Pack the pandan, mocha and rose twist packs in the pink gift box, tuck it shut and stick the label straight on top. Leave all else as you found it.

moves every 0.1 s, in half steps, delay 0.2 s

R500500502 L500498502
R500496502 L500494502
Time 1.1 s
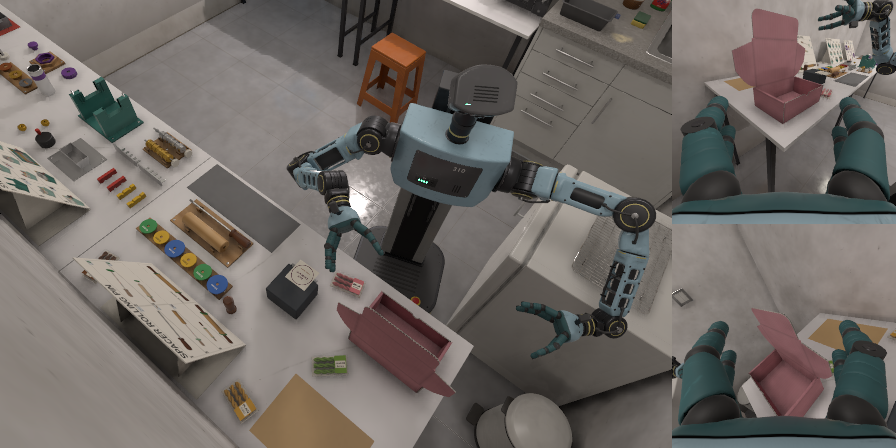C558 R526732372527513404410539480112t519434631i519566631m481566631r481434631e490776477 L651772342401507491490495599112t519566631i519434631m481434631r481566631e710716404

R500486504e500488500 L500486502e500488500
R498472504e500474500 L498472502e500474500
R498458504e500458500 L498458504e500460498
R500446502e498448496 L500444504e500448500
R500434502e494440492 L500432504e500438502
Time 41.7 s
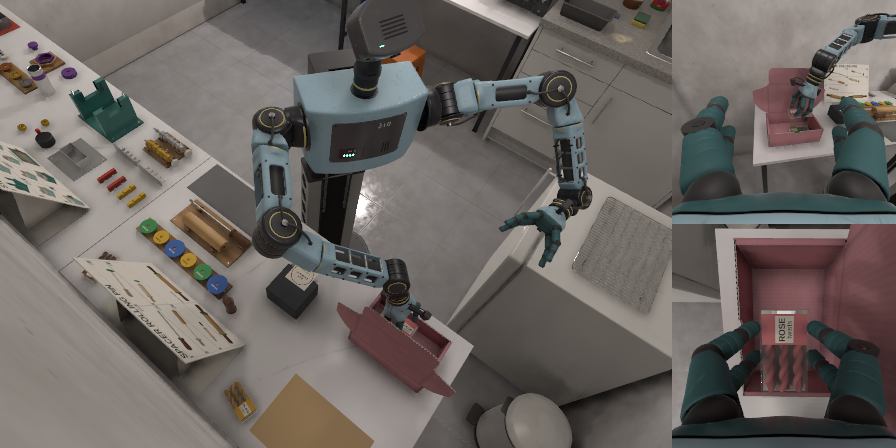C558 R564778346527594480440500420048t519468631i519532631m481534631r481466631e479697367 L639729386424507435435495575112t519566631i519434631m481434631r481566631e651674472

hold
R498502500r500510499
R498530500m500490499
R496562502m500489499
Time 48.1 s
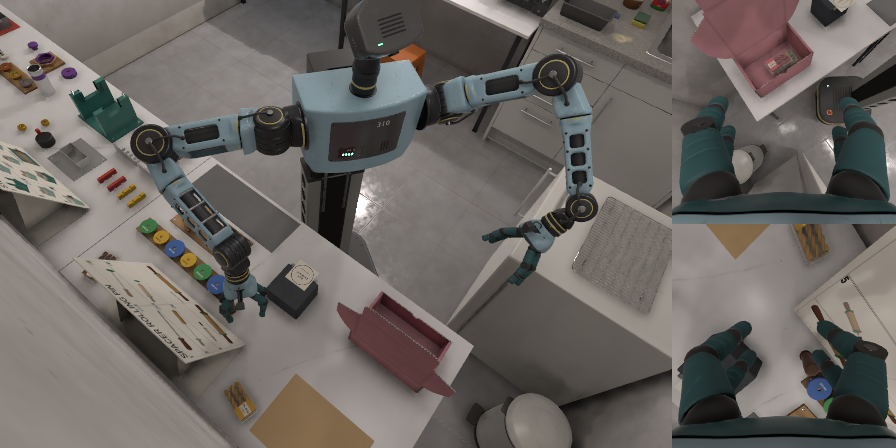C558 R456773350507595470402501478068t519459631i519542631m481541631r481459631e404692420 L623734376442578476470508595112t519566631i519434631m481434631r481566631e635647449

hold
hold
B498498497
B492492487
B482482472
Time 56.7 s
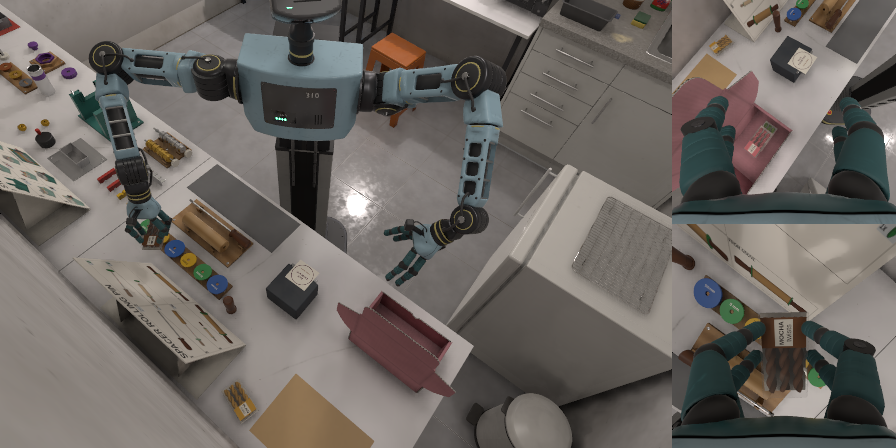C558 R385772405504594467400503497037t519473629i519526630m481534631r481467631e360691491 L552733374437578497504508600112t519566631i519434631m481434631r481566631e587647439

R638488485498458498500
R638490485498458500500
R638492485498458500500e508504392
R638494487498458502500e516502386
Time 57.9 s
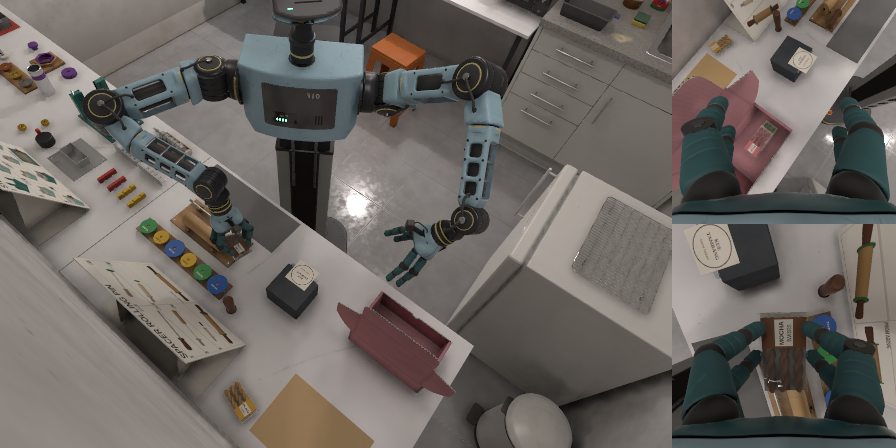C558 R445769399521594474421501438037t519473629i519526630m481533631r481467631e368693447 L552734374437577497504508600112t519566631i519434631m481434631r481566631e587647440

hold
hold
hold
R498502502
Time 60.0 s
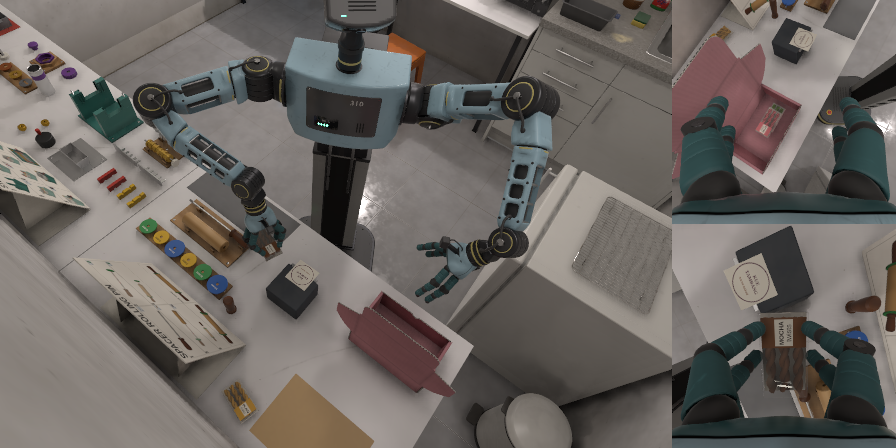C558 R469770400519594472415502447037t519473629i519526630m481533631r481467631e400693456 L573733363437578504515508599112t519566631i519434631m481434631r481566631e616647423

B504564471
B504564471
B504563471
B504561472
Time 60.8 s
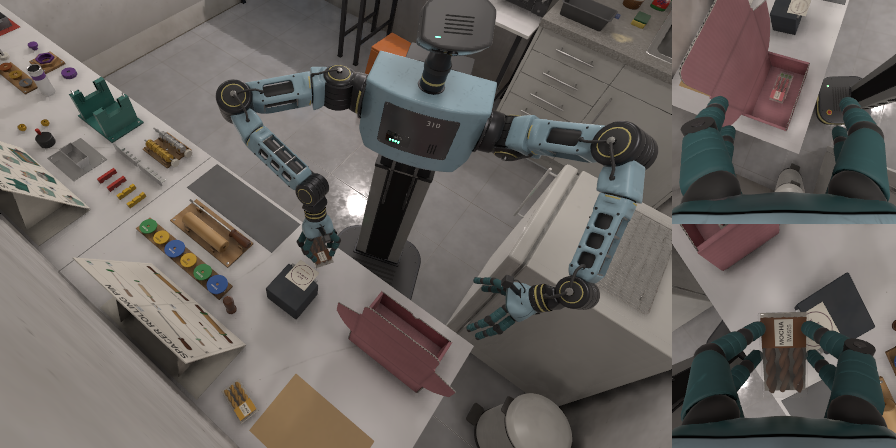C558 R508769395514594469407501463037t519473629i519526630m481533631r481467631e448693463 L603734340438577515533508594112t519566631i519434631m481434631r481566631e655647393

B502538483
B502531486
B501525488
B501518491
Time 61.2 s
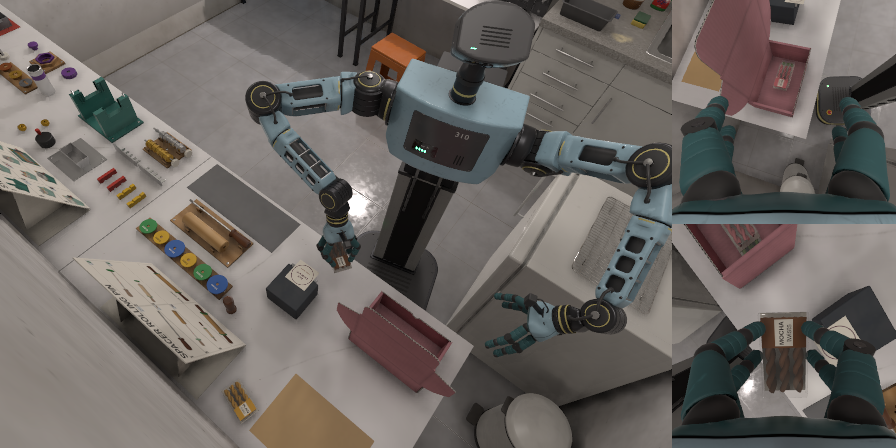C558 R520770392512594468405501468037t519473629i519526630m481533631r481467631e466693463 L612734332439577519538508592112t519566631i519434631m481434631r481566631e668647380

B501510495
hold
hold
hold
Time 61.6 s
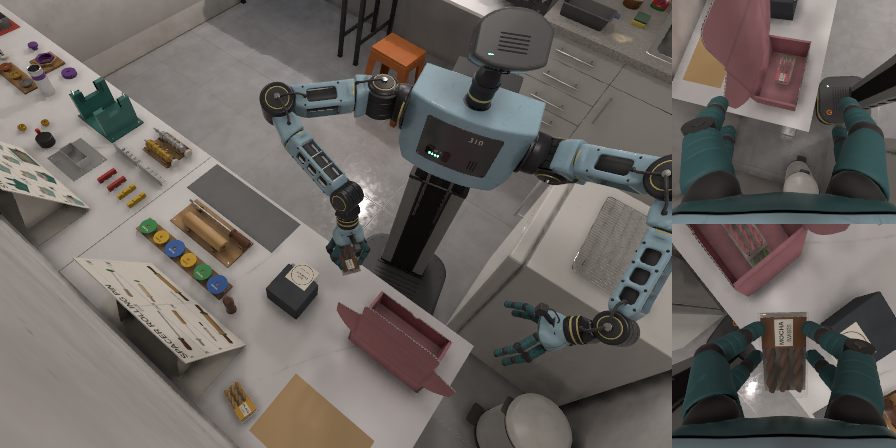C558 R526769390511594468404501472037t519473629i519526630m481533631r481467631e473693463 L616734327440577521541508591112t519566631i519434631m481434631r481566631e673647374

hold
hold
R531504469500488500500
R555510437498476500500
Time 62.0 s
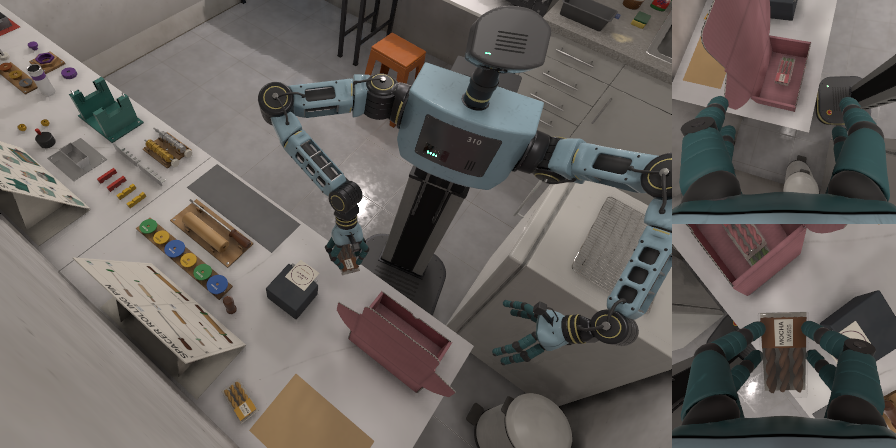C558 R526770390511594468404501472037t519473629i519526630m481533631r481467631e473693463 L615733327440578520541508591112t519566631i519434631m481434631r481566631e673647374

R576514412498468500500
R586514402498466500500
R590514400498464500500
R590514400498464500500e564510381
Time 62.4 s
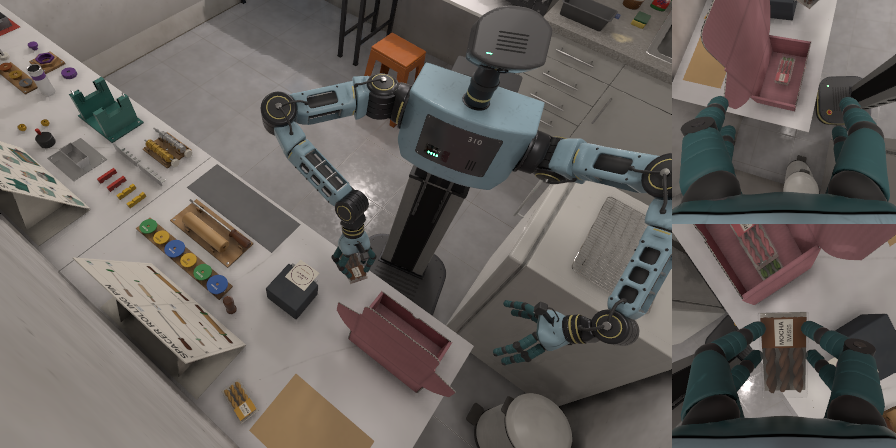C558 R532771382514594469407501462037t519473629i519526630m481533631r481467631e475694452 L616733327440578520541508591112t519566631i519434631m481434631r481566631e673647374

R590514400496462500500
R590512400496462498500
R590512400496464498500
R588514400496464498500
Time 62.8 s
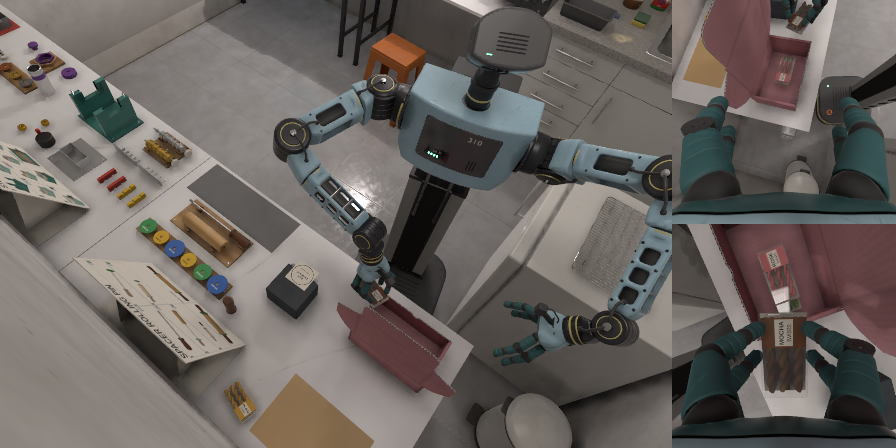C558 R547774366520594473417501444037t519473629i519526630m481533631r481467631e485696432 L616734327440578520541508591112t519566631i519434631m481434631r481566631e673647375

R588514398496464500500
R584514404496464500500
R561508433
R535502465496486498500
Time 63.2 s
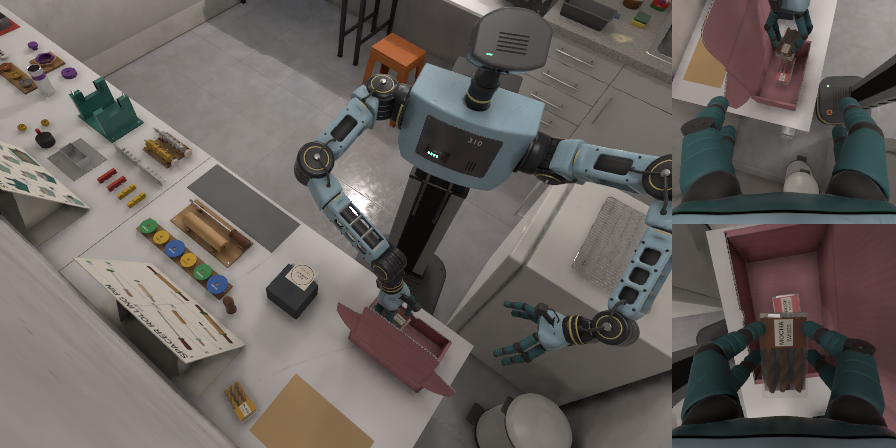C558 R561777349525594477430501428037t519473629i519526630m481533631r481467631e500700418 L616734327440578520541508591112t519566631i519434631m481434631r481566631e673647375

hold
hold
R498498502496500500500
hold
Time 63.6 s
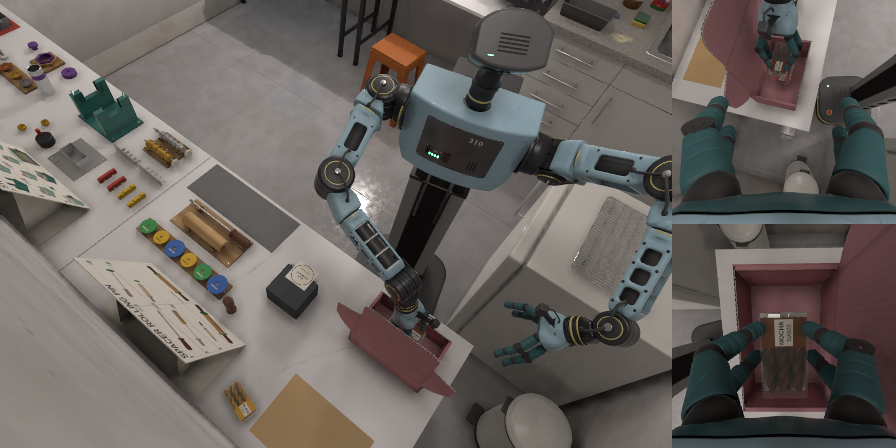C558 R570778340528594479439501421037t519473629i519526630m481533631r481467631e511704412 L616734327440577521541508591112t519566631i519434631m481434631r481566631e673647375

R500500502
hold
R496516508500500500500
R486544514
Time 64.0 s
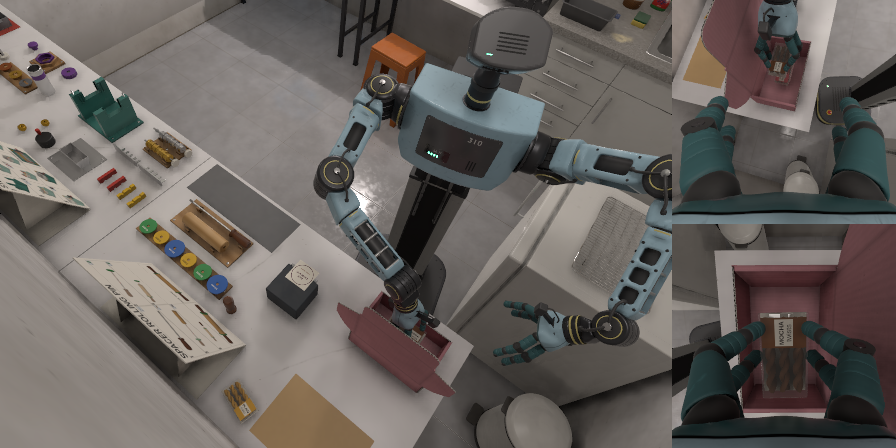C558 R569778340528593478439500421037t519473629i519526630m481533631r481467631e511704412 L616734327440577521541508591112t519566631i519434631m481434631r481566631e673647375

R480566518
R478576520
R482572516500500500500i500488497
R488562512
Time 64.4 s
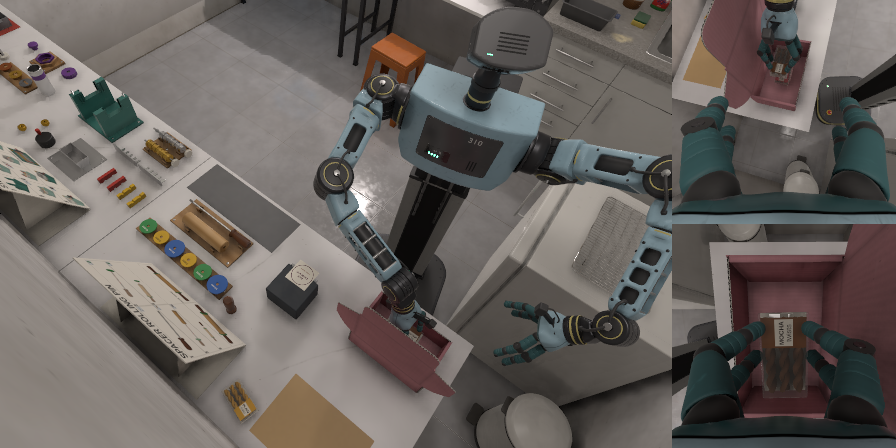C558 R568783341528593478439500421037t519473629i519526630m481533631r481467631e510706413 L616734327440577520541508591112t519566631i519434631m481434631r481566631e673647375

R494552508
R498544506
R498534506
hold
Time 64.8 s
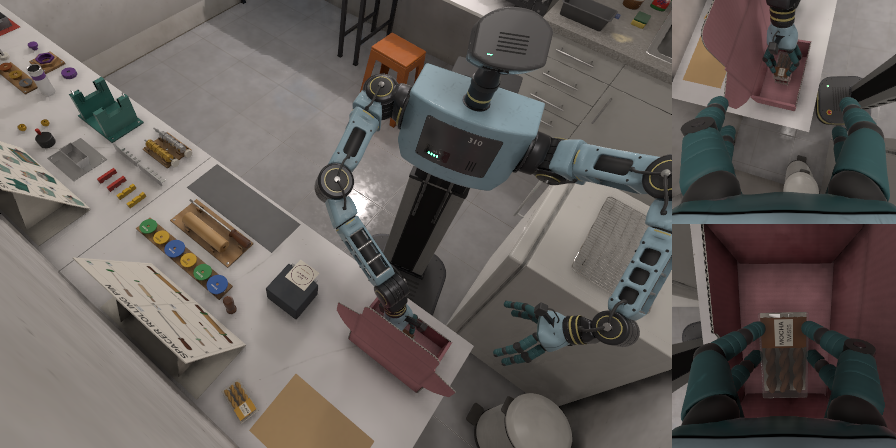C558 R566794343528593478439500421037t519473629i519526630m481533631r481467631e512712414 L616734327440577520541508591112t519566631i519434631m481434631r481566631e673647375

R500508504
hold
hold
hold
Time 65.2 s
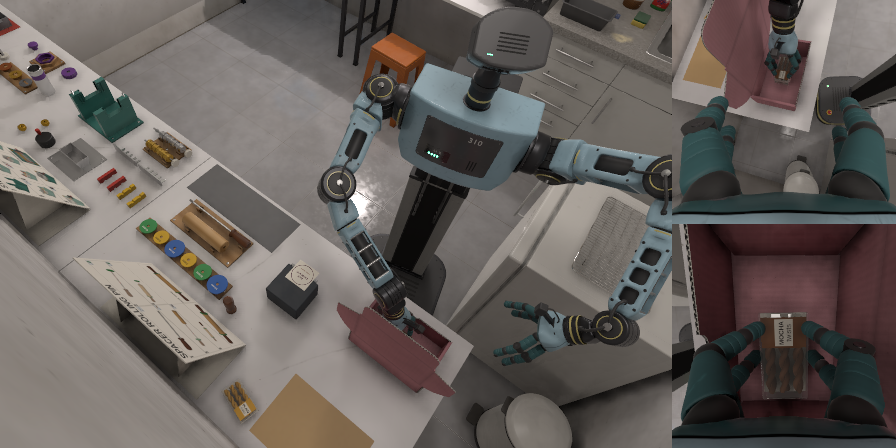C558 R566799343528593478439500421037t519473630i519526630m481533631r481467631e513714414 L616734327440577520541508591112t519566631i519434631m481434631r481566631e673647375

Rt500503500i500494499m500490499r500510499 Lt500488500i500512500m500512500r500488500
Rt500501500i500500499m500500501r500499500
Rt500498500i500502500m500502500r500498500 Lt500489500i500511500m500511500r500489500
Rt500495500i500505500m500504500r500496500 Lt500489499i500511499m500511499r500489499
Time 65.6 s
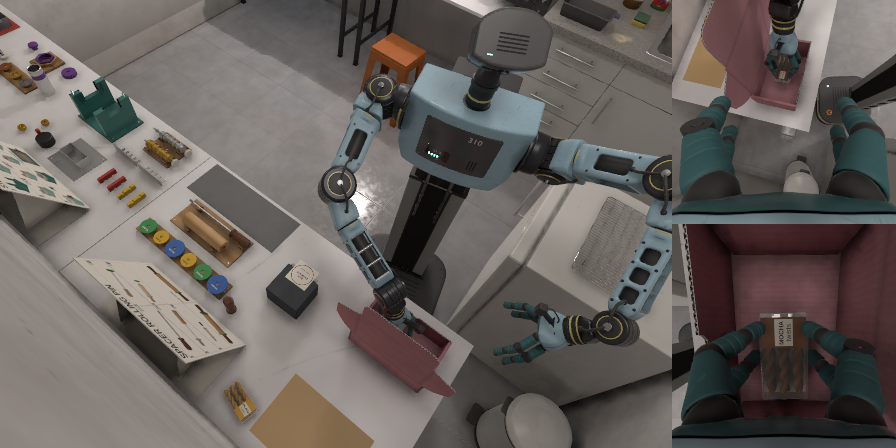C558 R566799343528594478439500421037t519473630i519526630m481534631r481466631e513714414 L616734327440577521541508591104t519559632i519440632m481439632r481560632e673647375

Rt500487501i500513501m500510500r500490500 Lt500489500i500511500m500511500r500489500
Rt500488501i500513501m500510500 Lt500489500i500511500m500511500r500489500
Rt500491501i500511501m500504500r500496500 Lt500488500i500512500m500512500r500488500
Rm500499500 Lt500488500i500511500m500511500r500489500
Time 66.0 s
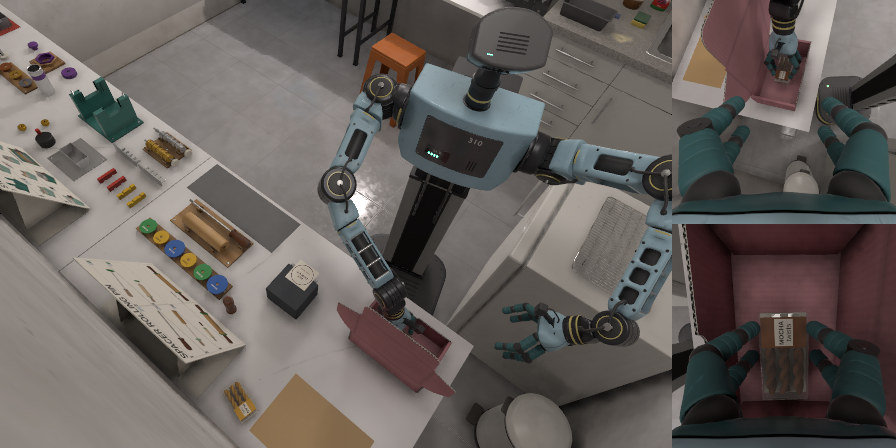C558 R566799343528593478439500421052t519465630i519533630m481540631r481460631e513715414 L616734327440577521541508591076t519545631i519453631m481453631r481547631e673647375

Rm500498500 Lt500488500i500511500m500511500r500489500
Rr500501500 Lt500488500i500512500m500512500r500488500
Lt500488500i500512500m500512500r500488500
Lt500495500i500512500m500512500r500488500
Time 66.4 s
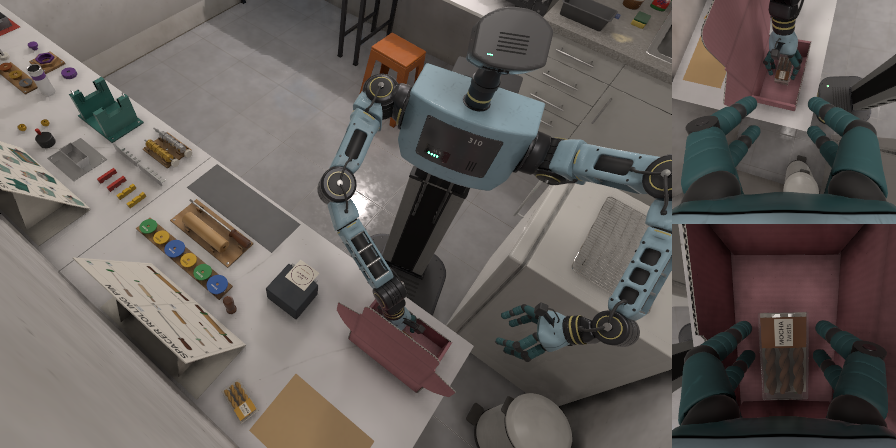C558 R566799343528593478439500421066t519459631i519541631m481542631r481458631e513715414 L616734327440577521541508591049t519531631i519466631m481466631r481534631e673647375

Lt500496500i500506500m500506500r500494500
Li500502500m500502500r500498500
Lt500493498i500508497m500508497r500492497
Lt500499500i500502500m500502500r500498500
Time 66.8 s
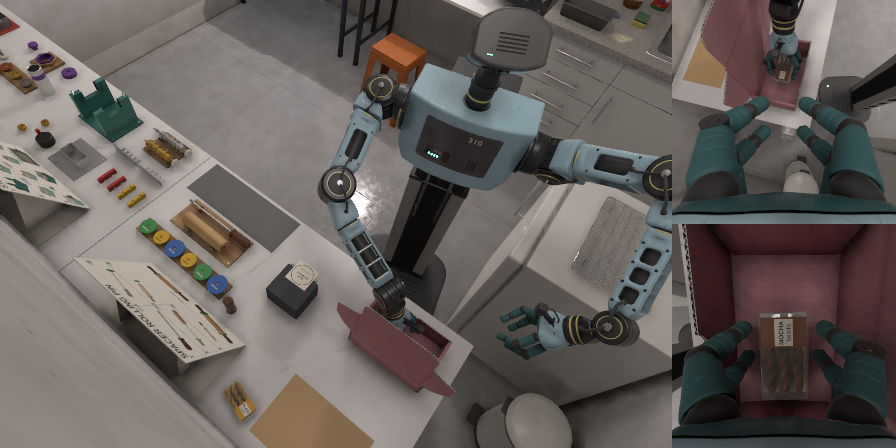C558 R566799343528593478439500421066t519459631i519541631m481542631r481458631e513715414 L616734327440577521541508591030t519523631i519477631m481477631r481523631e673647375

R500488502 L516498498496496502500i500501500m500501500r500499500
R500470502 L544500489490492506500e546514515
R500448502 L570500479482486510500
R500426504 L587502476478484512500
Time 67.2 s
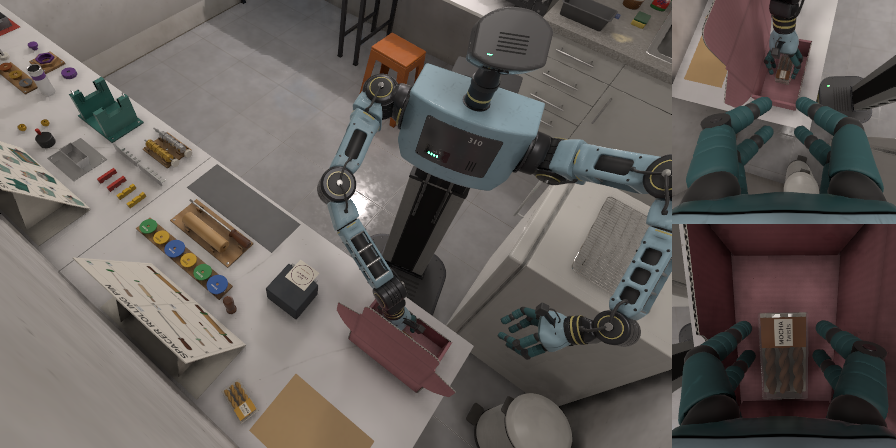C558 R566798343528593478439500421066t519459631i519541631m481542631r481458631e513714414 L617734326439577519540509591024t519520631i519480631m481480631r481520631e674647375

R496410510500500498500 L576502480482486512500
R486400524496504494500 L546500489488490508500
R467402545492510488500 L518500496
R449412571486516480500
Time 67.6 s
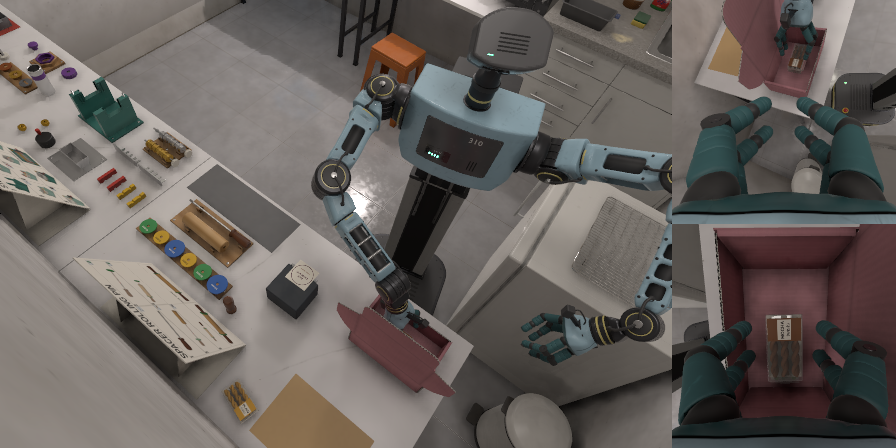C558 R566786344529593477439500421066t519459631i519541631m481542631r481458631e509709414 L630734322433574506531521593025t519521631i519479631m481479631r481521631e685650380

R434422589483522474500e378462609
R426426596481526468500e383468630
R420424594481526466500
R416424588483526464500
